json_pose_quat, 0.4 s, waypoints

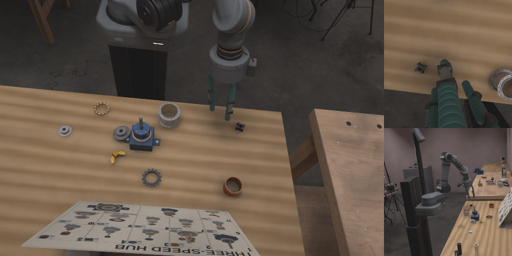R 384 323 129, 15 13 -98, 75 -66 3, 52. Base. Camera 868 162 795, -52 9 -85, -3 99 12
{"arm": {"position": [0.384, 0.323, 0.129], "rotation": [0.030, -0.905, -0.414, -0.096], "gripper": 0.052}, "base": [0.000, 0.000, 0.000]}

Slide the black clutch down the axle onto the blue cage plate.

{"arm": {"position": [0.368, 0.391, 0.085], "rotation": [0.015, -0.841, -0.539, -0.047]}}
